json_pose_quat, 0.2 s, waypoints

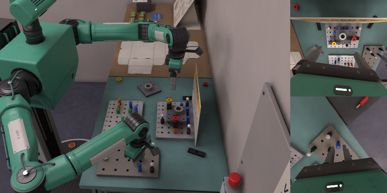R 572 -285 942, 0 0 -100, -34 -94 0, 27. L 651 67 1097, 0 0 -100, 0 -100 0, 110. Camera 790 -939 1886, -20 72 -66, 97 24 -3
{"right": {"position": [0.572, -0.285, 0.942], "rotation": [0.002, -0.985, 0.175, 0.000], "gripper": 0.027}, "left": {"position": [0.651, 0.067, 1.097], "rotation": [0.001, -1.000, 0.000, 0.001], "gripper": 0.110}}

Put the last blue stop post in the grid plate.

{"right": {"position": [0.573, -0.283, 0.925], "rotation": [0.003, -0.985, 0.175, 0.004]}, "left": {"position": [0.652, 0.069, 1.098], "rotation": [0.001, -1.000, -0.001, 0.001]}}
